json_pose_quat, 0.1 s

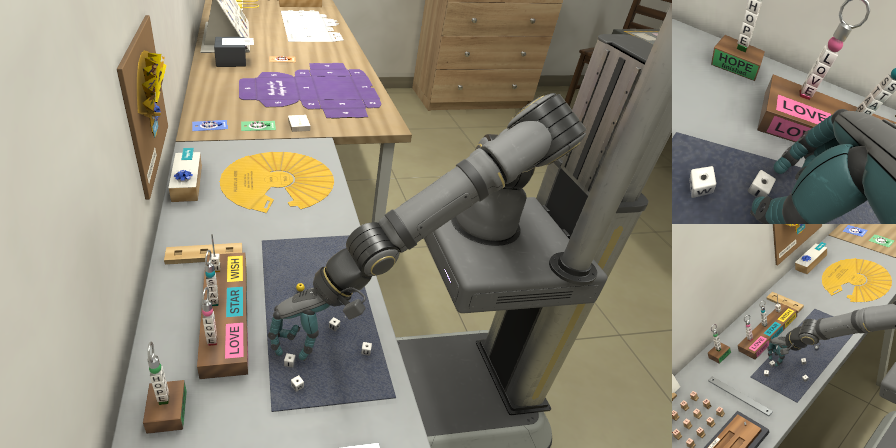R 512 303 21, 11 32 -94, 94 -33 0, 15, tips 13 20 104, 13 58 105, 5 37 62. Camera 546 812 665, -15 -78 -60, -99 15 5
{"arm": {"position": [0.512, 0.303, 0.021], "rotation": [0.101, -0.803, -0.570, -0.141], "gripper": 0.015, "thumb": [0.013, 0.020, 0.104], "index": [0.013, 0.058, 0.105], "middle": [0.005, 0.037, 0.062]}}

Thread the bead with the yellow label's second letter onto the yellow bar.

{"arm": {"position": [0.513, 0.309, 0.012], "rotation": [0.101, -0.804, -0.569, -0.141], "gripper": 0.009, "thumb": [0.013, 0.023, 0.104], "index": [0.013, 0.053, 0.105]}}
